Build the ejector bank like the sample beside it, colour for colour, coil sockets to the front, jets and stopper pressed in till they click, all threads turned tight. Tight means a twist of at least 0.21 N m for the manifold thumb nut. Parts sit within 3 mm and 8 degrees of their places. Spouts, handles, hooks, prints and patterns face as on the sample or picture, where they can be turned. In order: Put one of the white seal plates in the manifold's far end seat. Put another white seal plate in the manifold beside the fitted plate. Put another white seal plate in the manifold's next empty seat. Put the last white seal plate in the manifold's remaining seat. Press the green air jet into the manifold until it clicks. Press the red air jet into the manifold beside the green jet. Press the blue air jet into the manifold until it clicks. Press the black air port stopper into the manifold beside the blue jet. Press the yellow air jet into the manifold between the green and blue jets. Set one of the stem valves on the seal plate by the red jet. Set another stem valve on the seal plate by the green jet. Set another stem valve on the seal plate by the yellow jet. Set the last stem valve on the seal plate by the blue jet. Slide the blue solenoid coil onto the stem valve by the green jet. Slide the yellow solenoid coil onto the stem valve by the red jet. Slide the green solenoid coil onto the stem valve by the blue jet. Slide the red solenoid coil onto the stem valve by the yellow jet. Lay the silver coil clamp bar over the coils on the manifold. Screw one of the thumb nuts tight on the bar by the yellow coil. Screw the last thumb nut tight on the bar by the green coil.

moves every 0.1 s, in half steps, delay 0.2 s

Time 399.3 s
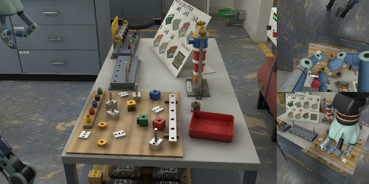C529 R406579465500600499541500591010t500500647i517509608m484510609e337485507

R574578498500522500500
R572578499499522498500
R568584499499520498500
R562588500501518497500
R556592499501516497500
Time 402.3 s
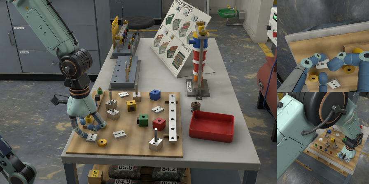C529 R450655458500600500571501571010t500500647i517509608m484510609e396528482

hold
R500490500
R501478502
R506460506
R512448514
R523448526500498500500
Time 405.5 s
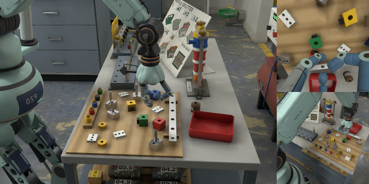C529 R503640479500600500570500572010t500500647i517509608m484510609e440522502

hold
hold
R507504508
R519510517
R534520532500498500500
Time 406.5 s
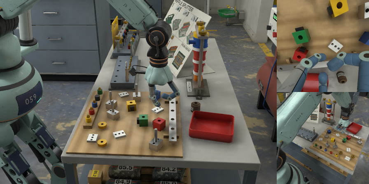C529 R512645487500600500569500573010t500500647i517509608m484510609e446529505

R506514506
hold
hold
hold
R501510502502498499500
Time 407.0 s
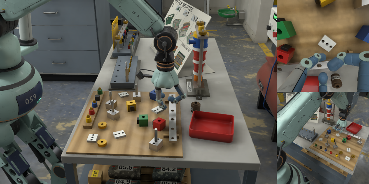C529 R517651492500600500568500573010t500500647i517509608m484510609e450535507

R500518504
R496520505
R489514506
R481508506
R477502508
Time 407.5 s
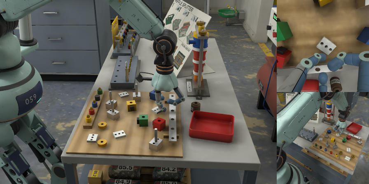C529 R516654493500600501568500574010t500500647i517509608m484510609e451537507

R477500508
R479500507
hold
R496500502
R500500500
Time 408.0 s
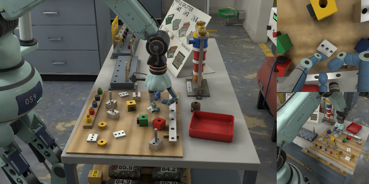C529 R511655495500600500568499574010t500500647i517509608m484510609e449533508

hold
hold
R500492500
R500480500
R500466500
R500458500
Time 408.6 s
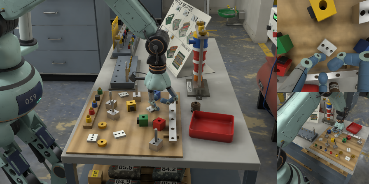C529 R511653495500600501568500574010t500500647i517509608m484510609e449532508

R500464500
R500474500
R500488500
R500496500
hold
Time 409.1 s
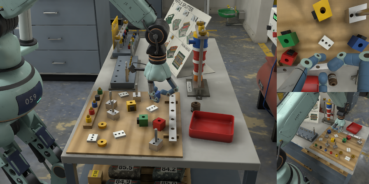C529 R511645495500600501568499574010t500500647i517509608m484510609e446527509

hold
Rt500499500i500500501
Rt500488505i503502512m497501511
Rt500464509i517510531m483510531
Rt500442506i540523538m460523538
Rt500437497i548528526m452528526
Ri535521509m465520509
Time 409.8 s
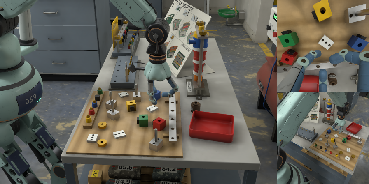C529 R511645495500600501568500574037t500478654i525514630m475514630e445527509

hold
Rt500487495i508505498m492505498
Rt500492497
hold
hold
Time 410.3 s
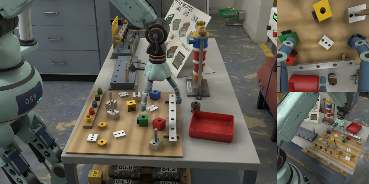C529 R511645495500600501568500574142t500421648i569540647m432540647e445527509

R500498500t500511500i490494500m510494500
R500496500500498500500t500513500i489494500
Rt500512500i490494500m510494500
R498498501500498500500t500507500i491495500m509494500
R496500502500496500500t500506500i490494500m510494500
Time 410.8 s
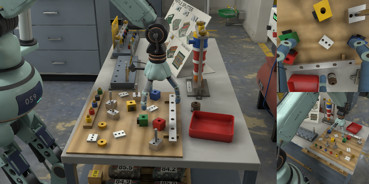C529 R511644495500600501567500574126t500429647i561535647m439536647e445526509

R496500502500494500500t500505500i490494500m510494500
R498500501500494500500t500506500i490494500m510495500
R498500501500494500500t500507500i490494500m510494500
R496502502500492500500t500508500i490494500m510494500
R495502503500492500500t500508500i490494497m510494497
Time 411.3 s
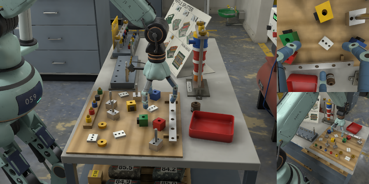C529 R510644495500600501564500577099t500438647i548528647m453528647e445526509

R495502503500492500500t500509500i490494493m510494492
R495504503500490500500t500509499i490494489m510494488
R493504504500490500500t500508500i493496491m505497493
R494504506500488500500t500511493i496498494m504498494
R496504505500488500500t500512490i497499496m503498496
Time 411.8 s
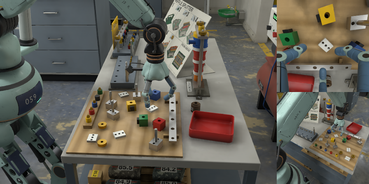C529 R509645496500600500557500582064t500452647i532518638m469518638e445525509

R495504503500490500500t500511488i498499497
R495504503500490500500t500510494i494497496m505497497
R495502503500490500500t500515497i483490490m517490490
R493502504500490500500t500498502i501500500m499501500
R493502504500490500500t500497498m495503502
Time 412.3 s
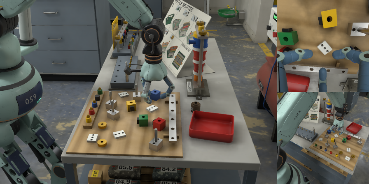C529 R507646497500600500548500587044t500469635i525515632m474515632e444525510

R495504503500488500500
R495504503500490500500t500499497
R495506503500490500500
R496508505500492500500
R497512504500494500500
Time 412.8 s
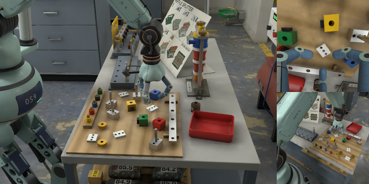C529 R506647498500600500540500592047t500468633i527515632m473516632e444524510

R496516502500494500500
R498518501
R500516500
R500512500
R500508500
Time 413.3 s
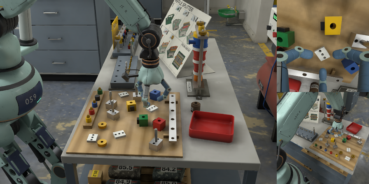C529 R505651499500600500535500594048t500468633i528516632m472516633e445526510

R500506500
R500504500
R500504500
R500502500500498500500
hold
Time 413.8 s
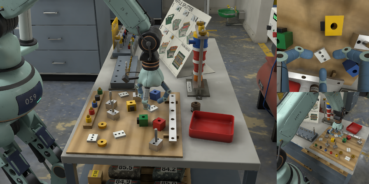C529 R505652499500600500535500594048t500468633i528516632m472516633e446527510

hold
R501512502
R504524503
R504530503
R503524501
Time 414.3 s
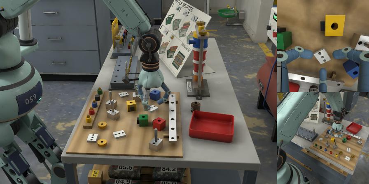C529 R505654499500600500534500594048t500468633i528516632m472516633e446528510

R500516500
hold
R500500500
Rt500505500i495497500m505497500
Rt500511500i490494500m510494500
Ri490494500m510494500
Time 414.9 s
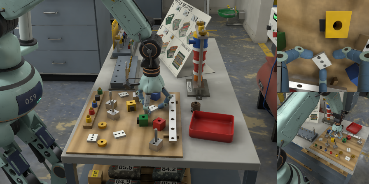C529 R506659499500600500534500594048t500468633i528516632m472516632e449531510

Rt500501499i500500499m501499499
Rt500503497i500501498m503496496
Rt500505495i498499496m507494494
Rt500507496i495498497
Rt500508497i495497498m508493496
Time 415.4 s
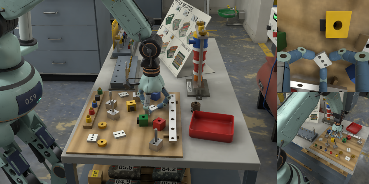C529 R506659499500600500534500594037t500472633i521512632m476515633e448531510

Rm507492496
Rm507491496
Ri498499499
R500498500t500505497i501500500m505492497
R500484500
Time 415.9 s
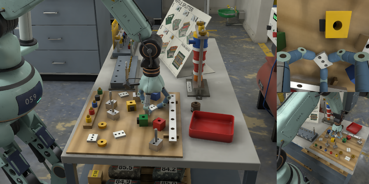C529 R506659499500600500534500594034t500473633i518510630m477516632e449531510

R499466503
R498440513500498500500i499500500m504492497
R496420525500494500500
R491414546500490500500
R486420565500486500500t500506497i499499499m506492496
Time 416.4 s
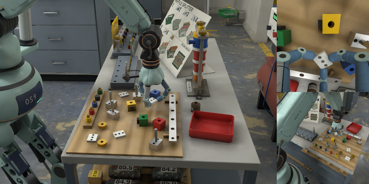C529 R505649501500600500533500594035t500473633i518511630m476516633e446526511

R482438583500482500500t500507497i498499499m507491496
R480454593498480501500t500508496m507491495
R478468601498478501500i498499499
R478478606500476500500
R478488606503476501500
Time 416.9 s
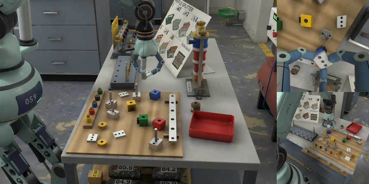C529 R501632521501600499518501598034t500473633i517510629m476515633e436512521

R480494605501478502500
R478500606500478500500
R477504607500478500500
R477506607500476500500
R478508606502476499500
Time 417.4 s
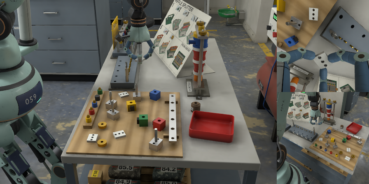C529 R496629550501600499497501600034t500473633i517510629m476515633e433509533

R480512605502478499500
R478516606500478500500i499500500m507490495
R478520606500478500500
R479524603500478500500
R480534593500480500500
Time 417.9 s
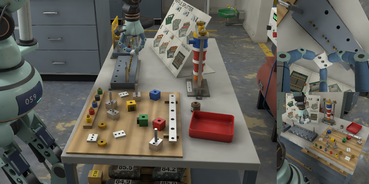C529 R490633579502600498476502597034t500473633i517511629m476515633e432511547

R483544580502482499500
R490542551502488499500
R496534525
R498520508
hold
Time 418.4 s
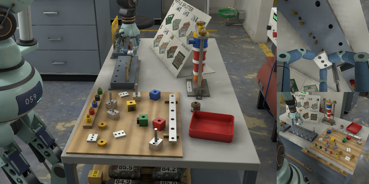C529 R486642599502600498461503592035t500473633i517511630m476515633e435520561

hold
hold
R500500500500498500500
Ri499500500m506489495
R501504502501498502500
R502510504501496502500
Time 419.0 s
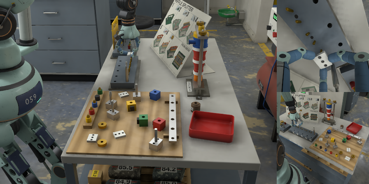C529 R486644600502600499461502592035t500473633i517511630m476515633e435521562

R502512504501496502500
R501510506501496502500
R502508504
R500510500
R500510500
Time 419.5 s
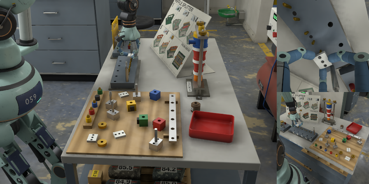C529 R486646601501600499458501591035t500473633i517511630m475515633e437523563

R500512500
R500516500
R500522500
R500516500
R500508500
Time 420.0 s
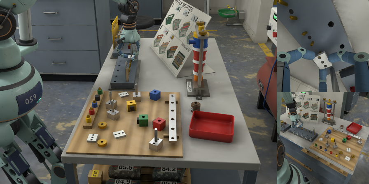C529 R486649601501600499458501591034t500473633i517511630m476514632e438525564

R500504500
hold
hold
hold
Rt500504498m504496498
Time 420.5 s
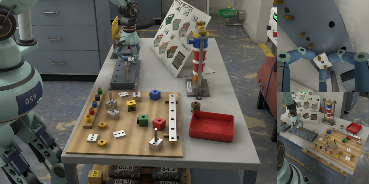C529 R486652601501600500458501591034t500473633i517511630m476514632e439527564

Rt500501500m501500500
Rt500498500i502501500m498501500
Rt500495500i504502500m496502501
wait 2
R500492500t500500499i505502501m501499499
R501476497i505502502m501499500
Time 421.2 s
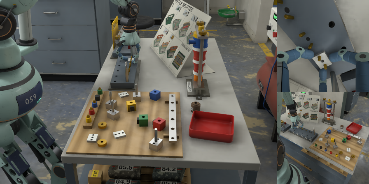C529 R486652601501600499458501591041t500469633i520512630m473516633e438527564

R499456489500504500500
R498434471500512500500t500501500i503501502
R495426450500520500500t500499500i503501501m499501500
R493434429501528502500t500499500
R492448415501536502500i502501500
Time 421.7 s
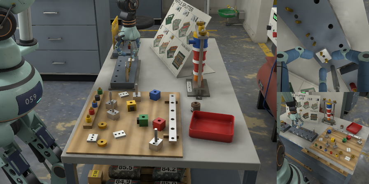C529 R486643598501600500461501592045t500469632i525515632m473515633e435520561

R492462411500538500500
R492470411498536501500
R492476411498536501500
R493482413498536501500
R492486411498538501500
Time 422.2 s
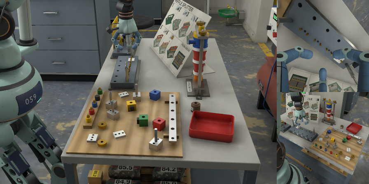C529 R484629576501600500492500600048t500468632i528516632m472516633e428507546

R492490411500538500500
R492496411500536500500
R494508410498536501500
R492520411498538501500
R493540417498536501500
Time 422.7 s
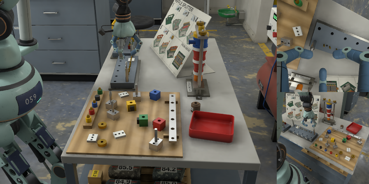C529 R481626552501600501526499596048t500468632i528516632m472516633e423501534

R494562423498532501500
R494580439500524500500
R497588461500516500500
R497578479498508501500
R498556492
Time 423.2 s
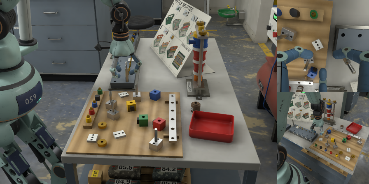C529 R479639531500600501554500584048t500468632i528516632m472516633e429506525

R499530498499502498500
R500512500
hold
hold
hold
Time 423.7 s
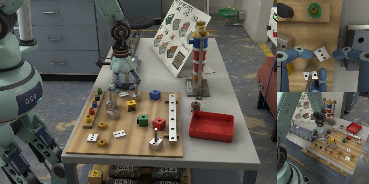C529 R479652528500600500558500581048t500468632i528516632m472516633e437514524

R500512500500498500500
R500524500
R500530500
R500526500
R500516500
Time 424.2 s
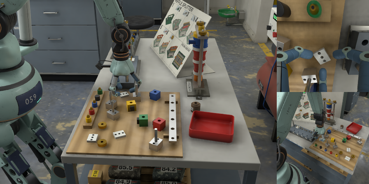C529 R479656528500600500557500582048t500468632i528516632m472516633e439515524

hold
hold
Rt500506500i495497500m505497500
Rt500512500i490494500m510494500
Ri490494500m510494500
Rt500501500i500500499m501499499
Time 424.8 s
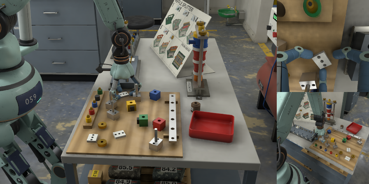C529 R479659528500600500557500582046t500469633i527515632m473516633e441518524

Rt500503497i500500498m503496496
Rt500505496i498499497m507493494
Rt500506496i495498497
Rt500508496i495497497m509492495
Rm508491495
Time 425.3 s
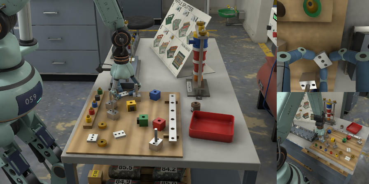C529 R479659528500600500557500582036t500473633i520511631m476516633e441518524

Ri498499499
hold
R500498500
R500484500
R501466502
R500440504500498500500m507490496
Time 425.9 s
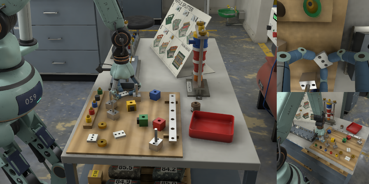C529 R479659528500600500557500582034t500473633i518510629m477516633e441518524

R500418509500494500500
R502404520500490500500
R502402533500484500500
R505414550500476500500i498500500m507489495
R508428564500468500500
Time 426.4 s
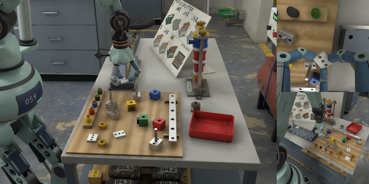C529 R479641530501600500554500584034t500473633i518510629m476516633e430506525

R508452573500464500500
R509474575500464500500
R509492575500464500500
R508502576500464500500
R508508576500464500500
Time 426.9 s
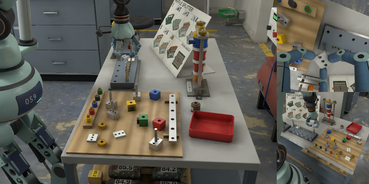C529 R481624547501600499528500596034t500473633i517511630m476515633e421500532

R508512576500462500500
R508516576499462498500i500500501m508489494
R508522576499464498500
R508530576500464500500
R508540573500464500500
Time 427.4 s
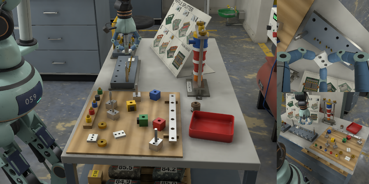C529 R483626568502600498493502600034t500473633i517511630m476515633e425504541

R506558565500468500500
R506568552502474499500
R503558530502486499500
R500542512
R499520503499498498500
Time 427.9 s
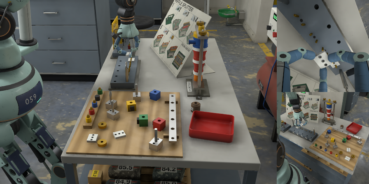C529 R485639586502600498463503593034t500473633i517511630m476515633e433515553

R500506500
R500500500502500499500
hold
hold
R502502499503496505500
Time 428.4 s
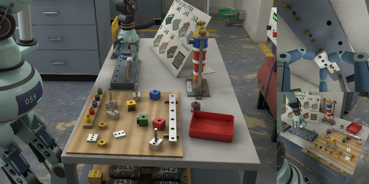C529 R485645588503600498461503592034t500473633i517511630m476515633e436518556

R504506498506492511500
R504510498505494509500
R502510499
R500510500
R498512501
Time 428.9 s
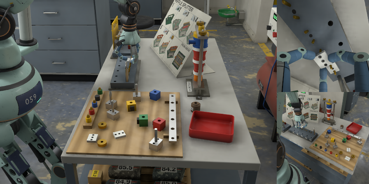C529 R486646587498600501458498591034t500473633i517511630m476515633e437520555

R500518500
R502522499
R502516499
R500508500
R500504500t500508495i501500500
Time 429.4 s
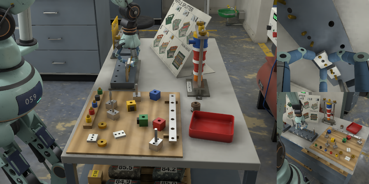C529 R485650587498600501458498591034t500473633i517511631m476515633e439522556

hold
hold
Rt500508496i497498498m508490495
Rt500506497i498498498m506493496
Rt500502499i499500500m502497499
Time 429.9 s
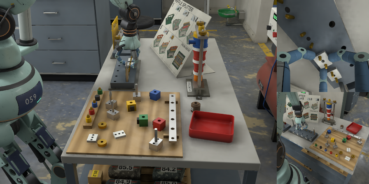C529 R485652587498600501458498591035t500473633i518511631m476515633e440523556

Rt500499500i502501501m499501500
Rt500497500i504502501m497502500
Rt500495500i505503501m496502501
Rm497501500
Rt500498500i505503501m500499500
